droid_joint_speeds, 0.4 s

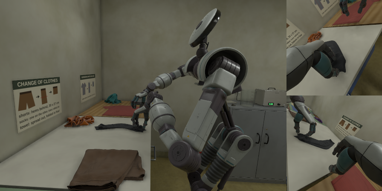R joints 68 91 -72 123 113 -14 -42, 550 -343 945, 24 25 -94, 67 65 35, 46, tips 22 25 153, 30 91 154, 6 91 154. L joints 48 27 -55 132 16 -89 38, 499 -56 880, 3 -1 -100, -87 49 -3, 38, tips 21 -29 153, 30 -87 155, 6 -87 154. Torso joints 489. Base. Camera 429 1073 1291, 5 -99 -16, -100 -5 2

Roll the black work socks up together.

[0.00, 0.00, 0.00, 0.00, 0.00, 0.00, 0.00, 0.62, 0.000, 0.000, 0.000, 0.000, 0.000, 0.000, 0.000, 0.000, 0.000, -0.04, -0.02, -0.03, -0.10, -0.09, 0.12, 0.00, 0.68, 0.000, 0.000, 0.000, 0.000, 0.000, 0.000, 0.000, 0.000, 0.000, 0.000, 0.000, 0.000, 0.000]
